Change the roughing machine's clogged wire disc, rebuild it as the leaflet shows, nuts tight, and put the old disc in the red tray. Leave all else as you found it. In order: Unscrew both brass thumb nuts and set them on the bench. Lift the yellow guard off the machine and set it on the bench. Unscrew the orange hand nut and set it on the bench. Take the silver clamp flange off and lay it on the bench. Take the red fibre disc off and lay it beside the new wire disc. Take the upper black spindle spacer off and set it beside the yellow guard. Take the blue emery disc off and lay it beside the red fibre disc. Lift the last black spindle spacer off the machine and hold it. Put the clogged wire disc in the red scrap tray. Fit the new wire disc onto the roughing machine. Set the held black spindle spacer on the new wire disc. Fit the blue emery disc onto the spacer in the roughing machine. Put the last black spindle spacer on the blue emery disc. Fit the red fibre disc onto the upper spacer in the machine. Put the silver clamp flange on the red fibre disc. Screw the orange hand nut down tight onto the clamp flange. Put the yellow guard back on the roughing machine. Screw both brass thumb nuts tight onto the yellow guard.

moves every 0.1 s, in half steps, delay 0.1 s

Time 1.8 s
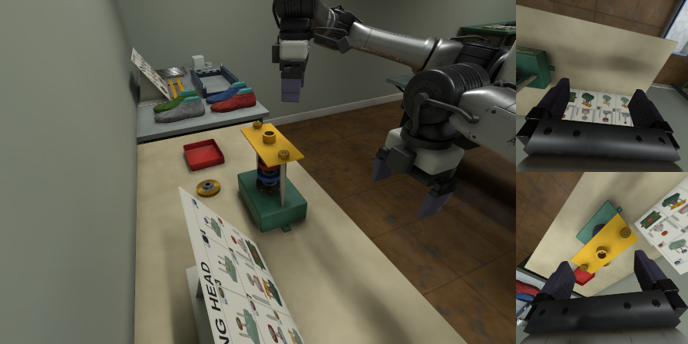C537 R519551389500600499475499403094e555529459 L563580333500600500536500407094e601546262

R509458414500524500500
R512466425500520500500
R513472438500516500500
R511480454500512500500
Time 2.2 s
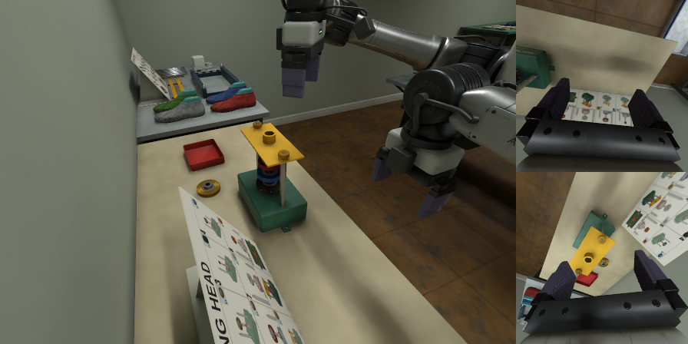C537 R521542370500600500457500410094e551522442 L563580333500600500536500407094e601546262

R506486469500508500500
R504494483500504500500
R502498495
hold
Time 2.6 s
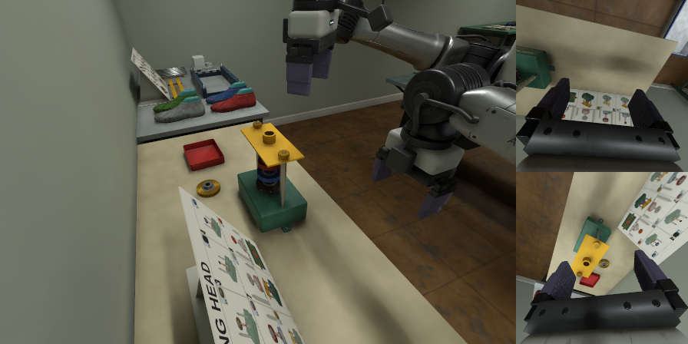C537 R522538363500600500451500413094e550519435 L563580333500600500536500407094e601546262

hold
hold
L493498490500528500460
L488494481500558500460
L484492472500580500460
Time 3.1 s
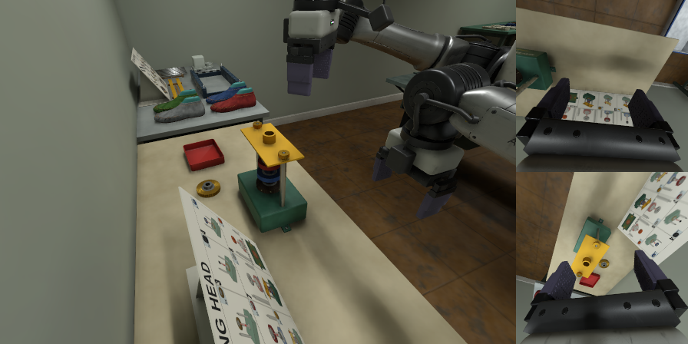C537 R522538363500600500451500413094e550519435 L562580332500600500529500404094e601546262

L480490467500594500500
L479490466500602500460
L480490467500604500462e511492485
L479490466500602500500
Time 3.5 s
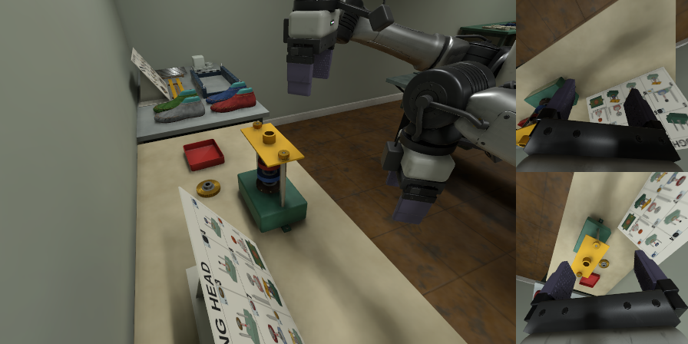C537 R522538363500600500451500413094e550519435 L558577325500600500453500412070e604545258

L479488466500602500500
L480490467500602500500
L480490467501602502500
L479490466501602502500
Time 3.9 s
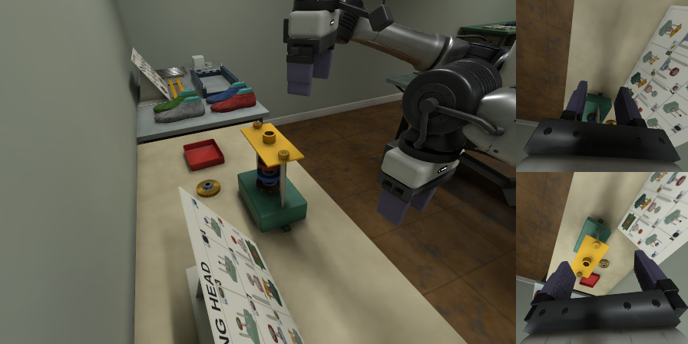C537 R522538363500600500451500413094e550519435 L554575318501600500408501460045e605545257

R501504497500500500460 L481490465498604501500e509482490
R505518485500500500460e500494496 L482490467498604501500e509466490
R512536471500500500460e500490489 L479488466500604500500e509472492
R515552459e496502480 L479490466500602500500e506488493
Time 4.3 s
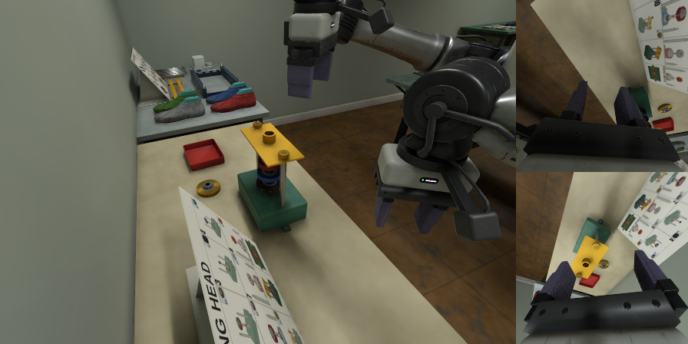C537 R523541361500600500452500413092e550518434 L549573310500600500410500544045e607541254

R519562453500500500460 L479492466500602500500e503496497
R521566448500500500467 L479490466500604500500
R520568446 L479488465501604502500
R519566448 L480490467501602502500
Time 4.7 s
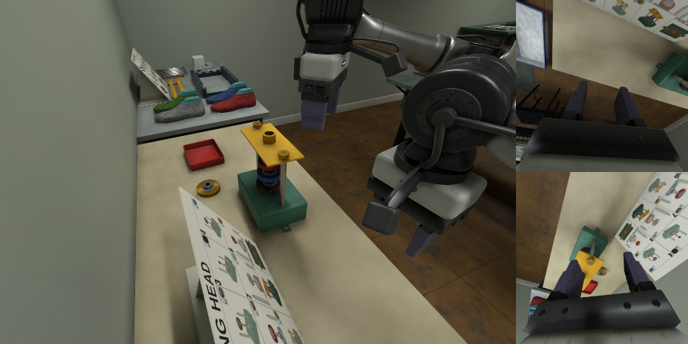C537 R527555350500600500451500413056e548523427 L544570302500600500467500594045e608540253

R517562454 L482490468500598500500
R514550461 L485492474500582500500
R512536471 L488494481500560500500e502494499
R506518484 L493498490498532501500e502492499
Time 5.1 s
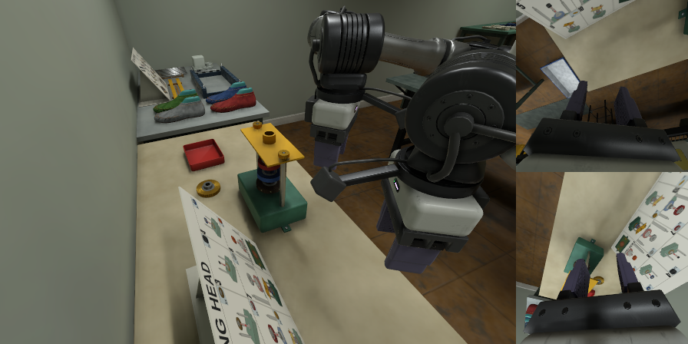C537 R531567341500600500452500413045e547529420 L541568296500600500532499595045e608540253

L497500497498512501500
L498500501500502500500
hold
hold
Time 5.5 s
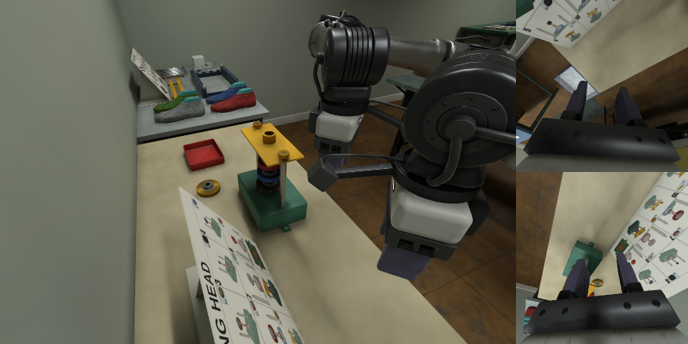C537 R531568339500600500451500413045e547529419 L540568295500600500541500591045e608540253

B500495501
B500487503
L500500504 B500478505
B500469507
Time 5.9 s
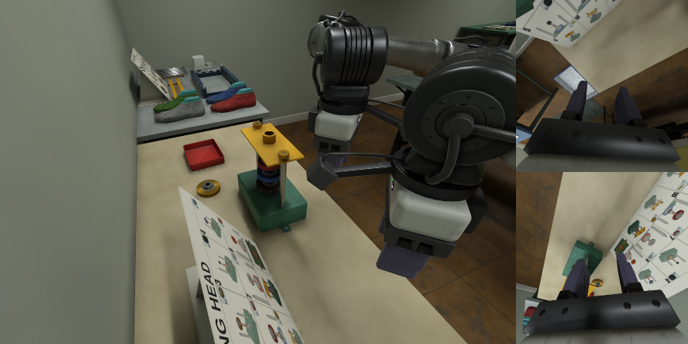C537 R530568341500600500452500412045e544529423 L539568297500600500540500592045e607540257

B500460509
B499453511
B498447513
R500502504 B498442514
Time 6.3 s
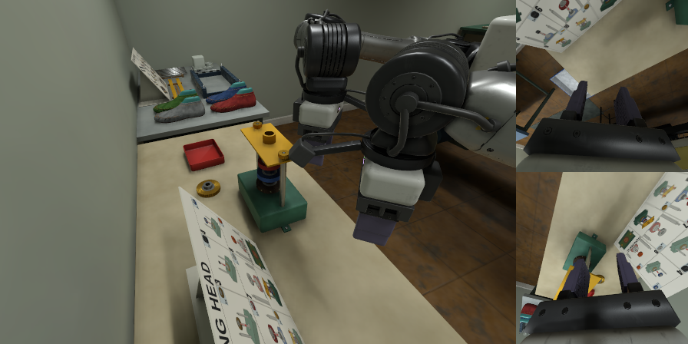C537 R525568355500600500455500411045e536529438 L535568311500600500537500593045e604540274

B498437515
B497434515
B495432516
B494431516
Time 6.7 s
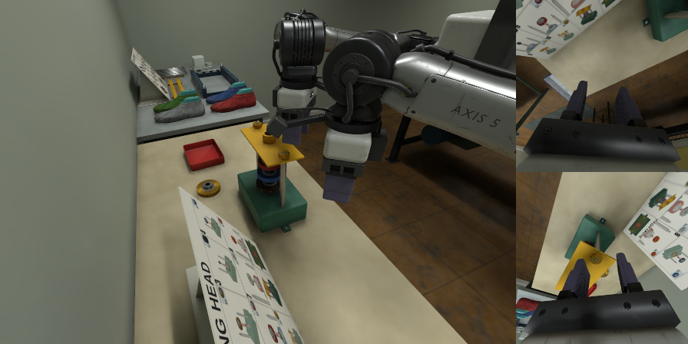C537 R516568375500600500459500409045e523529459 L528568331500600500533500594045e599540298

R502500499 B494432516
B494433516
B493436515
B492441514
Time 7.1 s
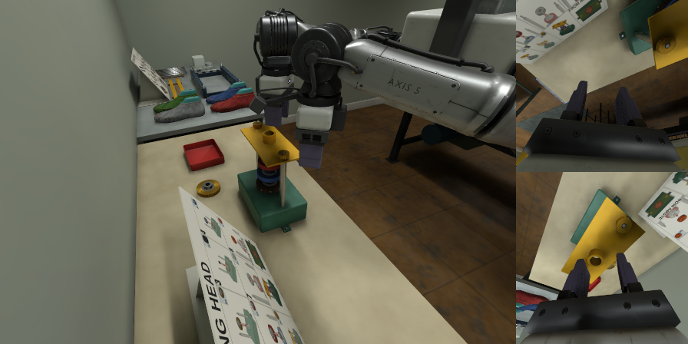C537 R508568393500600500463500407045e514529475 L523568351500600500529500596045e595540317

B493446513
B493452511
B493460509
B495468508
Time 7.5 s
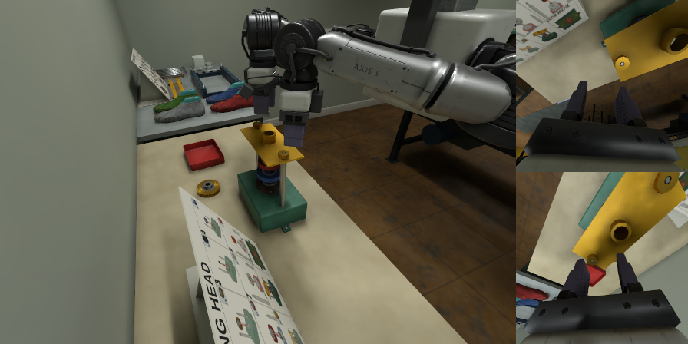C537 R501568411500600500466500406045e504529492 L517568369500600500525500597045e591540338

B496476506
B497485504
B499494501
hold
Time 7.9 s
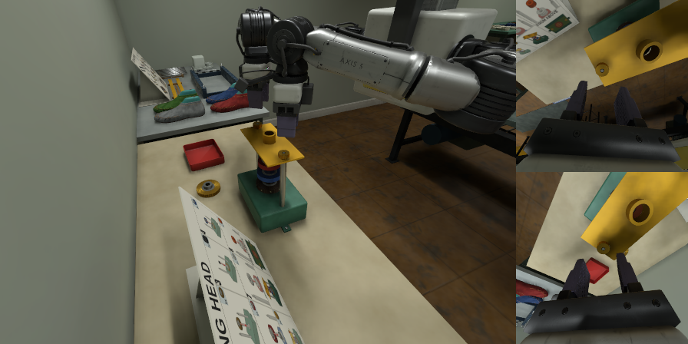C537 R498568420500600500468500405045e499529501 L515568378500600500523500597045e589540348

hold
hold
hold
E501500
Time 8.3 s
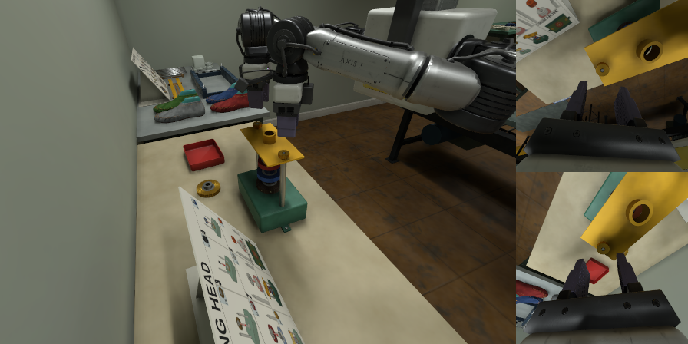C537 R499568419500600500468500405045e499529501 L515568377500600500523500597045e589540348

E516501
E544501
E578503
E607503
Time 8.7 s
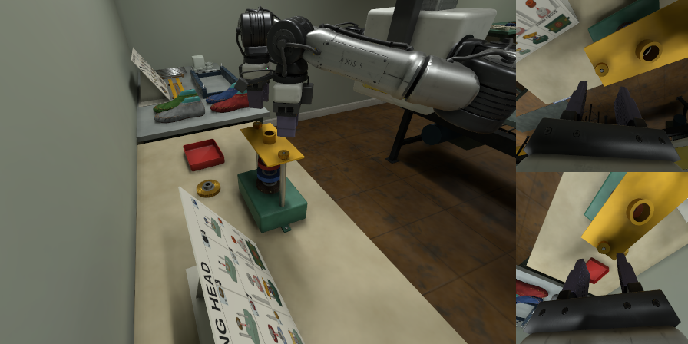C537 R499568419500600500468500405045e499529501 L515568377500600500523500597045e589540348

E621504
E618504
E598503
E564502
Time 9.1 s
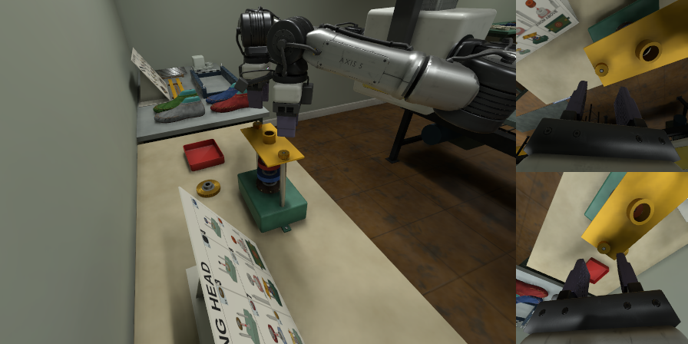C537 R499568419500600500468500405045e499529501 L515568377500600500523500597045e589540348

hold
hold
hold
hold
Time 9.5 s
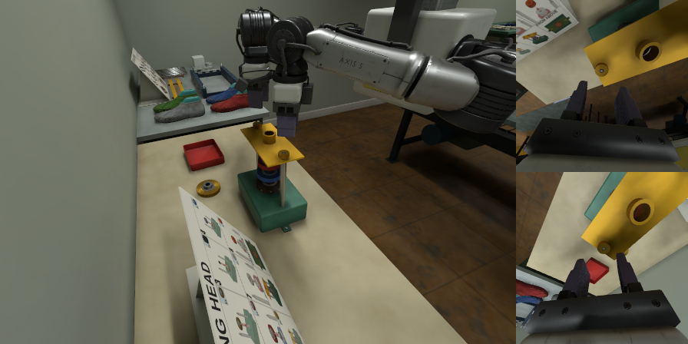C537 R498568419500600500468500405045e499529501 L515568377500600500523500597045e589540348

hold
hold
R496526500 L496526500
R494552499 L491552499500498500500
R493566500 L493566500
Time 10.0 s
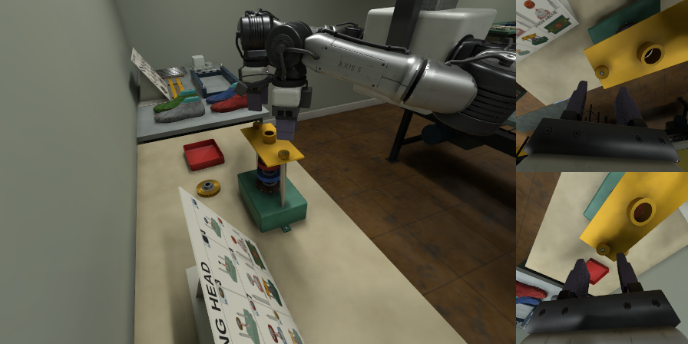C537 R498574419500600500468500405045e498532501 L514574377500600500523500597045e589543348

R494562499 L496564500500498500500
R496554500500498500500 L498556499
R498540499500498500460 L498540499499498502460
R500522500500500500460 L500522500499500502460
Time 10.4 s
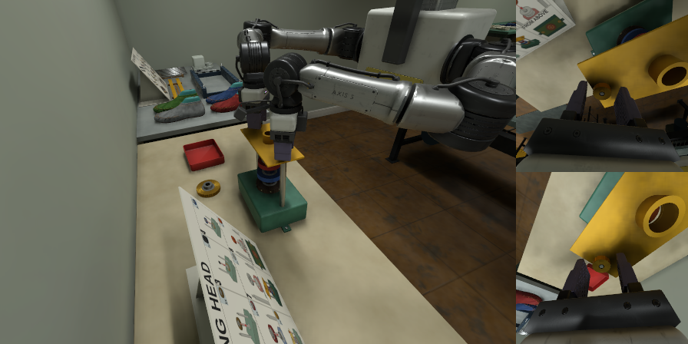C537 R497586419500600500469500405045e498539501 L513586377500600500522500598045e589549348

R500508500500500500460 L500506500500500500460
R500500500 L498500499
R500498500500500500460
R500498500500500500467 L500500500500500500462
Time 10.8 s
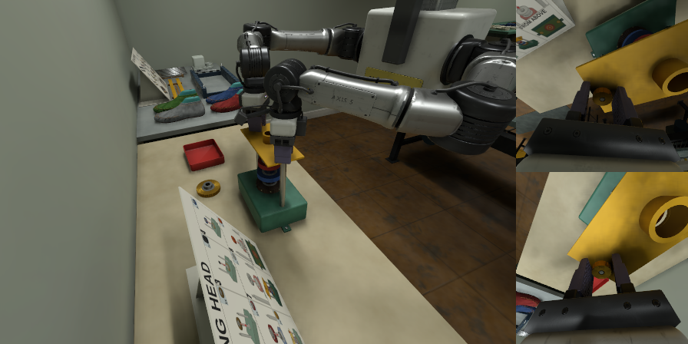C537 R497587419500600500469500405027e497539501 L513586377500600500521500598029e589550348

hold
hold
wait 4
R498498499499454502500e500496500 L500500500500454500500e501496498
R498498499499408502500 L500500500500406500500
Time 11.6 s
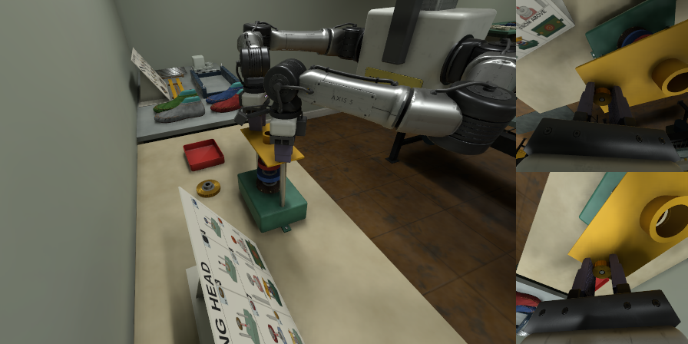C537 R497587419500600500469500405026e497539501 L513586377500600500522500598026e589550348

R498498499500390500500 L500500500500390500500
R498498499500388500500e500504500 L500500500500390500500
R499498497500388500500 L500500500500388500500e504498498
R499498497500388500500 L500500500500386500500
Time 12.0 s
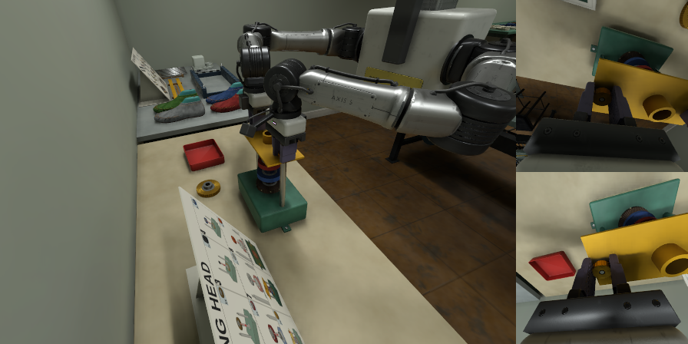C537 R497587419500600500543500410026e497540501 L513586377500600500449500586026e589550348

R499498497500388500500e500502500 L500500500500388500500
R499498497500388500500 L500500500500388500500
R499498497500388500500 L500498500500388500500
R499498497500386500500e500502500 L501498498500388500500
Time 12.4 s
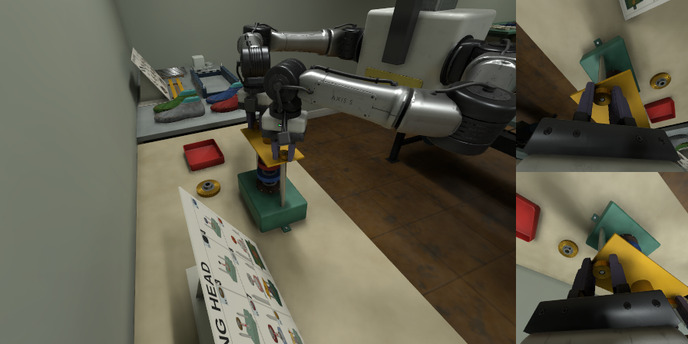C537 R497587419500600500598500481026e497541501 L513586377500600500400500508026e589551348

R501498498500386500500 L501498498500388500500
R501498498500388500500 L501498498500388500500e504498498
R501498498501388498500 L501498498500388500500
R501498498501388498500 L501498498500388500500
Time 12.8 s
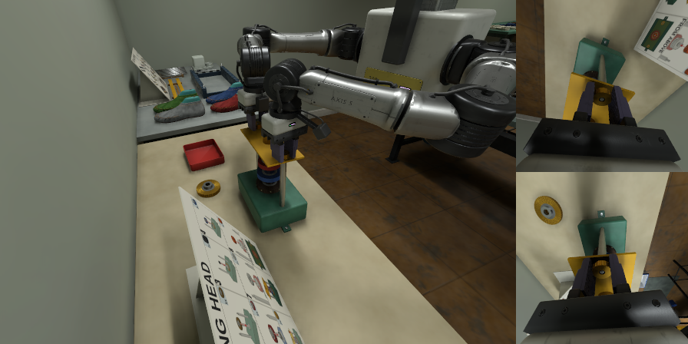C537 R497587419499600500585500553026e497542501 L513586377500600500421500439026e589551348

R501498498500388500500e500500500 L501498498500388500500
R501498498500388500500 L501498498500388500500
R501498498500388500500 L503498499500388500500e497500501
R501498498500388500500 L503498499500388500500
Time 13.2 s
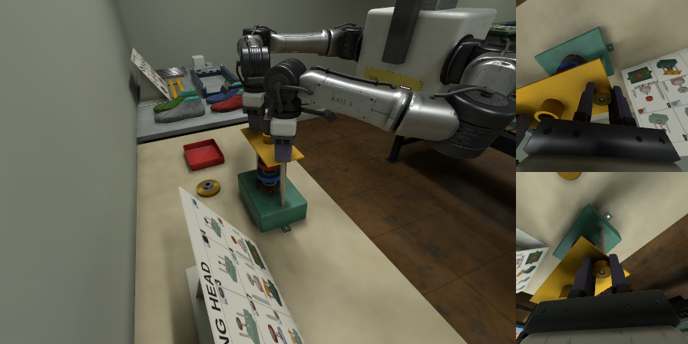C537 R497586419500600500517500599026e497543501 L513586377500600500493500400026e589552348

R501498498500388500500e500502500 L502498501500388500500
R501498498500388500500 L502498501500388500500
R501498498500388500500 L502498501500388500500e500500500
R501498498500396500511 L502498501500396500510
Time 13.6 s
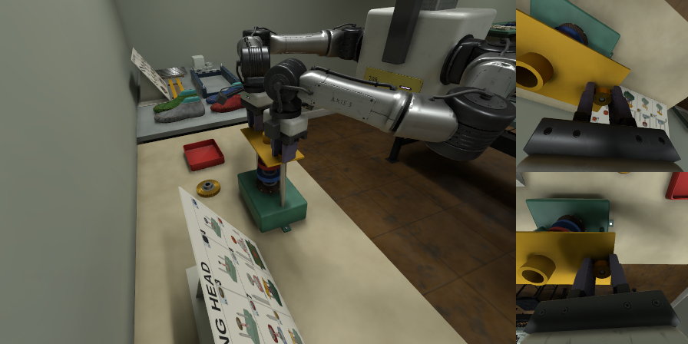C537 R497586419500600500430500571026e497544501 L513586377500600500577500436026e589553348

R501498498500434500500 L502498501500434500500
hold
R500500500
R499502502500508500500 L501500498500508500500
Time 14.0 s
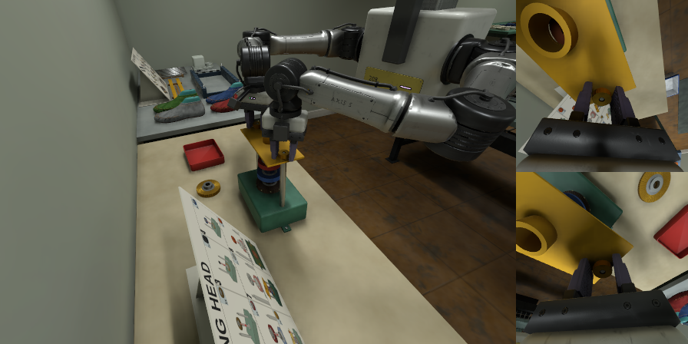C537 R497586419500600500408500539037e497544501 L513586377500600500596500471036e589553348

R499502502500550500500e500494500 L498500499500550500500
R500500500501594498500 L498500499500594500500
R500500500500614500500 L500500500500614500500
R500500500500618500500e500492500 L500500500500618500500e498492499
